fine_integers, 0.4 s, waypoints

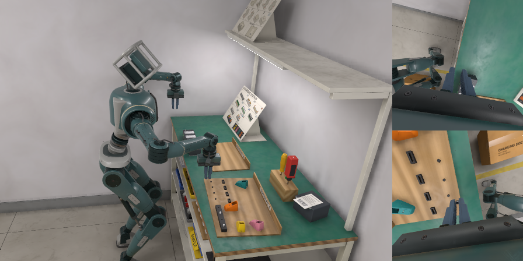R 378 -394 80, 0 -1 -100, -100 7 0, 8. L 318 329 181, 0 0 -100, 100 -3 0, 16. Base. Camera -18 -1766 997, 21 88 -42, 98 -21 5
37827,-39408,7956,21429,-22923,113,785,31796,32925,18062,22536,21862,-41,1575,0,0,0

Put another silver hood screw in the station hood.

37803,-25010,8690,21599,-22832,-33,510,31822,32928,18089,22527,21852,-42,1575,-8,-6,-1
